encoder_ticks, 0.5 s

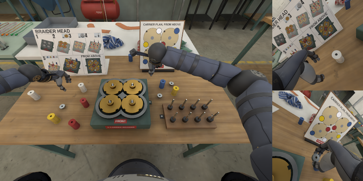R joints 76 27 -79 94 41 -87 78, 617 -91 127, 1 0 -100, 98 -22 1, 20, tips 15 27 125, 24 62 126, 6 60 125, -10 42 56, -22 42 51. L joints 85 73 -103 96 62 -41 41, 569 419 62, 0 0 -100, -100 -4 0, 50, tips 15 -14 124, 24 -79 126, 6 -79 125, -10 -40 66, -21 -39 59. Torso joints 686. Base. Head 0 52. Camera 126 0 570, 62 0 -78, 0 -100 0
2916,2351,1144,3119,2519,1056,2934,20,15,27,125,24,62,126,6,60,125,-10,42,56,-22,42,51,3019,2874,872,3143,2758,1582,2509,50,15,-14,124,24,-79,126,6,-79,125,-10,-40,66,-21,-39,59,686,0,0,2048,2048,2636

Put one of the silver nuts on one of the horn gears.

2924,2273,1128,3209,2529,1019,2947,5,19,55,115,21,45,120,6,50,120,-11,42,56,-21,41,51,3018,2874,872,3144,2755,1581,2512,50,15,-14,124,23,-80,126,6,-80,125,-10,-40,66,-21,-39,60,686,0,0,2048,2048,2636
